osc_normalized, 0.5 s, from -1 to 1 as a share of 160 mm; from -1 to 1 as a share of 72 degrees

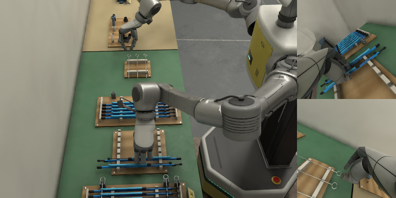R 666 -230 50, 2 21 -98, 100 -7 0, 4, tips 16 36 134, 17 65 136, 7 47 80, -11 43 72. L 622 393 38, 0 0 -100, -4 -100 0, 10, tips 16 -37 135, 26 -64 135, 6 -62 134, -11 -43 71. Base. Camera 622 1062 1002, -3 -70 -71, -100 4 0

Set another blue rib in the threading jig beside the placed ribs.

[0.000, 0.000, 0.000, 0.000, 0.000, 0.000, 0.93, 0.000, 0.000, 0.000, 0.000, 0.000, 0.000, 0.000, 0.000, 0.000, 0.000, 0.000, 0.000, 0.001, 0.004, -0.002, 0.000, 0.000, 0.000, 1.00, 0.002, -0.024, -0.004, -0.002, 0.033, -0.001, 0.005, 0.013, -0.003, 0.000, 0.000, 0.000, 0.000, 0.000, 0.000]
